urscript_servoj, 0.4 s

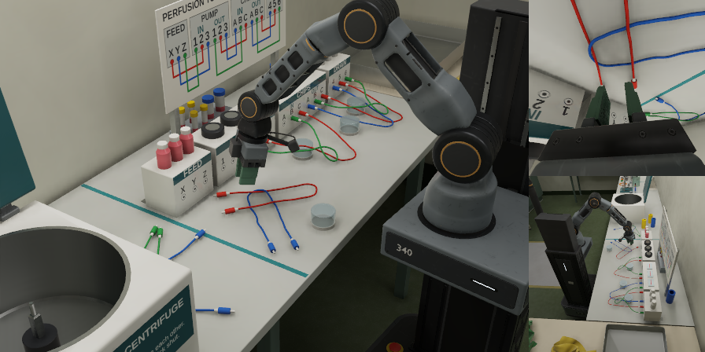R joints 79 38 101 13 33 -55, 182 -480 77, 15 -11 -98, 57 82 -1, 26. Torso joints 464. Base. Camera 1169 426 903, -65 -55 -53, -64 77 -2
servoj([1.3707, 0.6621, 1.7686, 0.2341, 0.5800, -0.9570])
rq_move(184)
set_torso([0.464])
set_base([0.000, 0.000, 0.0000])

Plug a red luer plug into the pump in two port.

servoj([1.2868, 0.6804, 1.7586, 0.2409, 0.5721, -0.9325])
set_base([0.000, 0.000, 0.0003])
